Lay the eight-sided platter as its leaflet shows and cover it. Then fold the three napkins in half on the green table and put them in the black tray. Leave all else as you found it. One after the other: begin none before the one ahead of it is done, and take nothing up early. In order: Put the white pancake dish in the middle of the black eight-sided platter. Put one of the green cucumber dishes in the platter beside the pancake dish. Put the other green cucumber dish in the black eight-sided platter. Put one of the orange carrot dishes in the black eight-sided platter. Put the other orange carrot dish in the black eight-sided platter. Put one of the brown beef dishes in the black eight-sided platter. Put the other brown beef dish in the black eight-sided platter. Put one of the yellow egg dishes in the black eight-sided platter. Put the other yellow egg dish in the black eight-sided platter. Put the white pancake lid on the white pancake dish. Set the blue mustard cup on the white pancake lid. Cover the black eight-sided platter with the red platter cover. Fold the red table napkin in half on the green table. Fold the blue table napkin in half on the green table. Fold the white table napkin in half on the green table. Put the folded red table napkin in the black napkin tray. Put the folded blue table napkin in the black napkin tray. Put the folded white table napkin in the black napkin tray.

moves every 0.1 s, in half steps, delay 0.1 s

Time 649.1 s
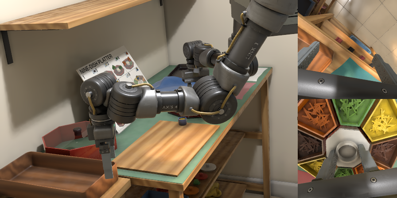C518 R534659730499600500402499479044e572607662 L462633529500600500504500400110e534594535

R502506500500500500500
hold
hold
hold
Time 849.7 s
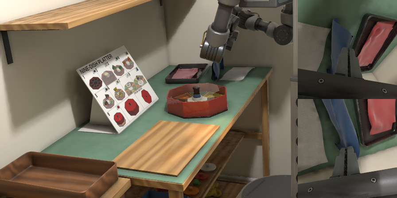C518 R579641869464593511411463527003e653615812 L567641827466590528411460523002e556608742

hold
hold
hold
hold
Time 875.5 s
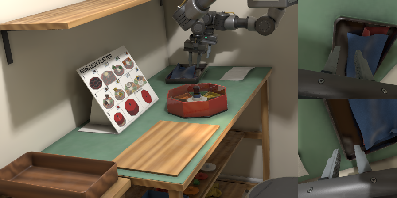C518 R556648874481598510408479533030e633603830 L539649833487598517407482533030e531572763

R503500500 L503498500e479446519
R522500495500502497500 L519498495500502497500e489464514
R546502491498502493500 L537498492501504496500
R560504489498504490500 L550500492499504494500
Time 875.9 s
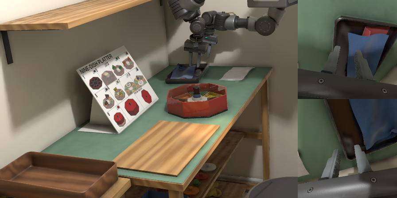C518 R557648874481598510408479533030e635604830 L540649833487598517407482533030e527562767

R560506492498504490503 L549504493499504494500
R558510495496504489500 L551508497498504493500
R551514500496504489500 L550512499496506492500
R548518500496504489500 L551516500493506489500
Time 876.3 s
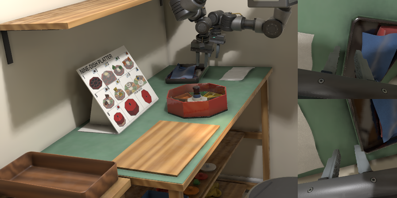C518 R570649872488599508408486537033e643607831 L550649831492598517408486536030e529564767

R548518500496504489500 L548518500493504489500
R548516500496504489500 L551518500493504489500
R551518500494504488500 L551518500495504491500
R548518500496506489500 L548518500495506491500
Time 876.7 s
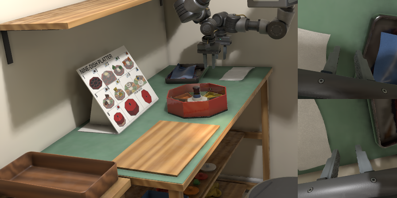C518 R580653872496600506408494539033e648609832 L561653831499599513408494539030e534567771

R546518501495506491500 L546516501495504491500
R538518500495504491500 L538518500495504491500
R530518501496502492500 L532518498496504492500
R521520499498500493500 L521520499497502495500
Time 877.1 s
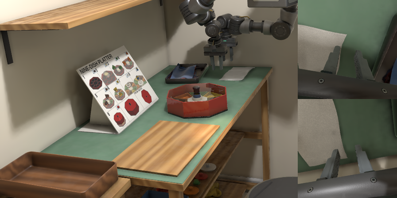C518 R588656872502600502409501542033e653610832 L569656831505599510409501542030e539569773

R517520498497500495500 L514520498497500495500
R511518499498500496500 L510518498
R507516498498500496500 L510516498498500496500
R504512498 L506510499
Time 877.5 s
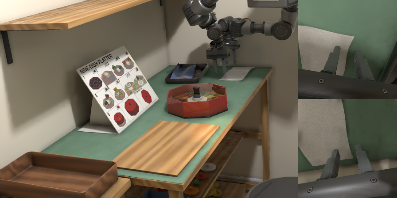C518 R593660872507600500410506543033e654611832 L574661831510599507410506543030e542571774

R503506500 L503508500
R503502500
hold
R500500500
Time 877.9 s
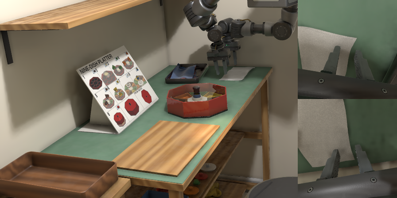C518 R594662872508600500410508543033e654611831 L575662831511599506410508543030e544572774

hold
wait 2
Le509520489
Le518536481
Le522542479
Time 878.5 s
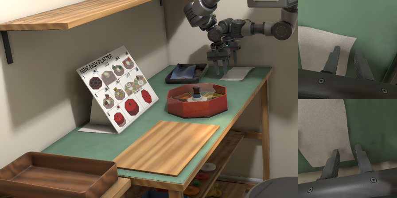C518 R594662872508600500410508543033e654611831 L574662831511599506410507543030e544574774

L500500500e525540482
Le528540481
Le529538483
Le531536484
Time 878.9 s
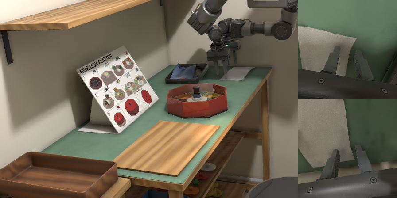C518 R593662872508600500410508543033e654611831 L574662831511599506410508543030e549582770

Le535534485
Le537532486
Le538530487
Le537528489
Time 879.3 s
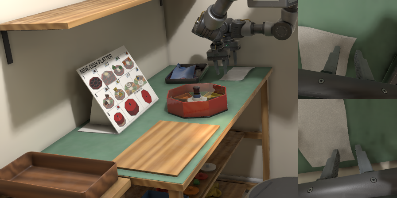C518 R594662872508600500410508543033e654611831 L574662831512599506410508543030e556589766

hold
hold
hold
hold
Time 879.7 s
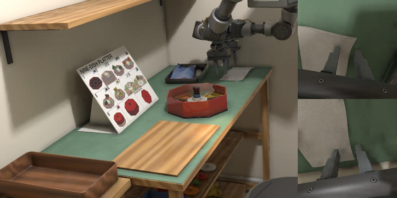C518 R594662872508600500410508543033e654611831 L575662831511599506410508543030e560592765

R500502500 L500502500
R501504498 L500504500
R501506498 L501506498
R501510498 L500510497
R501514498 L498514499
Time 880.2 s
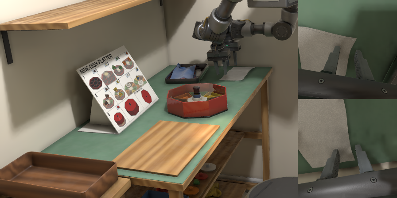C518 R594663872508600500410507543033e654611831 L575663831511599506410507543030e560592765

R501516498 L500516500
R500514500502500501500 L502514501502500501500
R502512501 L500512500
R503508500 L500508500
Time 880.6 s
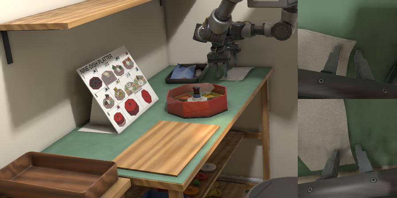C518 R594666872508600500410507543033e654611830 L575666831511599506410507543030e560593764

R500504500 L500504500
R498502499
hold
hold
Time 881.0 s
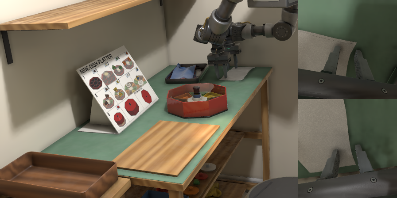C518 R594667872508600500410507543033e654611830 L574667831511599507410507543030e560593763

hold
R500502500 L500502500
hold
R500504500 L500504500
R500504500 L502504501
R501506498 L502506501
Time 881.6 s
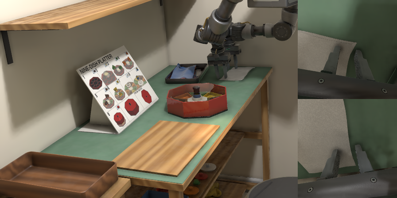C518 R594668872508600500410507543033e654611830 L574668831511599507410507543030e560594763

R501504498
R500504500 L501506498
R500506500
R502506501500500500496 L501504498500500500496
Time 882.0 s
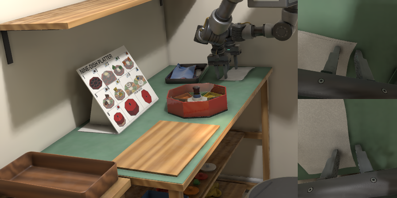C518 R594668872508600500410507543033e654611829 L575668831510599507410506543030e560593763

R503506500
R506504499501500498495 L504504498498500499492
R507504498 L505504497
R508504496498500499495 L508504496498500499496
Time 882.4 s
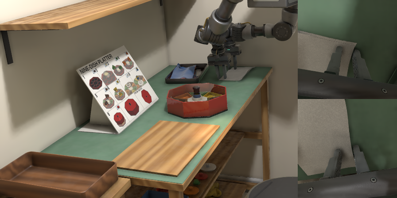C518 R594669872507600501410506543025e655611829 L575668831510599507410506543023e561594763

R511504496
R508504496498500499496 L507504495500500500496
R507506498 L505504497
R507504498501500498495 L505504497500500500496
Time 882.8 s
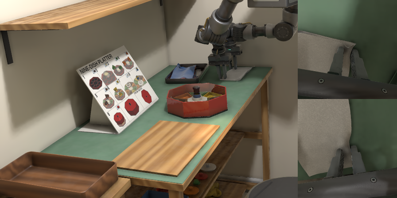C518 R595669871507600500410506543017e656612829 L576668830510599507410506543016e561594763

L505504497
R508506496500500497493 L507504495498500499493
R511504496498500499493 L509504495498500499493
R512504497500500500495 L508506493498500499495
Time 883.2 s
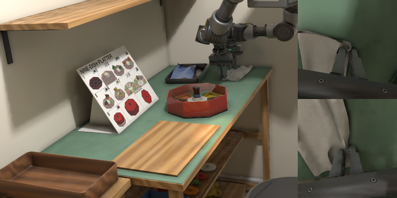C518 R596668871507600501410506543010e656612829 L576668830510599507410506543011e561594763

R508506499500500500495 L505504494500500500495
R507508501 L504504495500500500495
hold
hold
